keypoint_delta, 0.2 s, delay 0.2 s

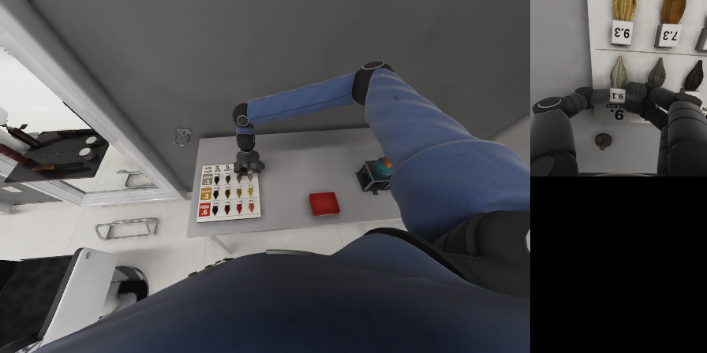R -85 817 516, -1 100 0, -100 -1 -8, 21, tips 0 -24 159, 15 19 160, -15 19 160. Base. Head -9 59. Camera 1661, 0 86 51, 100 0 0

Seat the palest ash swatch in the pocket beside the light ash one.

R501486500519501502480500499t500491500i500511500m500511500 B500500500 E501499
